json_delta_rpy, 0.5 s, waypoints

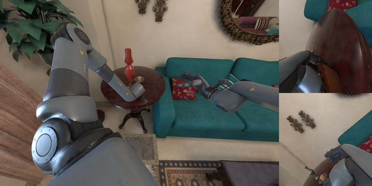R 569 226 1047, -33 93 -17, 94 34 0, 96, tips 16 -13 122, 29 106 123, 6 107 125, -18 107 121. L 443 493 807, -19 46 -87, -93 -36 1, 63, tips 18 8 123, 28 -100 125, 6 -44 75, -13 -40 67. Camera 105 61 1346, 49 54 -68, 74 -67 0

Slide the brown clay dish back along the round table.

{"right": {"position": {"x": 0.0, "y": 1.0, "z": -0.2}, "rotation": {"roll": -0.1, "pitch": 0.0, "yaw": 0.0}, "thumb": {"thumb_x": 0.1, "thumb_y": -0.1, "thumb_z": 0.0}, "index": {"index_x": -0.5, "index_y": 0.2, "index_z": 0.2}, "middle": {"middle_x": 0.0, "middle_y": 0.3, "middle_z": -0.1}, "ring": {"ring_x": 0.2, "ring_y": 0.0, "ring_z": 0.0}}, "left": {"position": {"x": -20.7, "y": 81.8, "z": -0.5}, "rotation": {"roll": -0.1, "pitch": 0.1, "yaw": 8.2}, "grip": 0.52, "thumb": {"thumb_x": -3.1, "thumb_y": -3.5, "thumb_z": 1.0}, "index": {"index_x": -0.4, "index_y": 1.1, "index_z": 0.2}, "middle": {"middle_x": 0.0, "middle_y": 0.0, "middle_z": 0.1}, "ring": {"ring_x": -0.2, "ring_y": 0.1, "ring_z": -0.4}}}
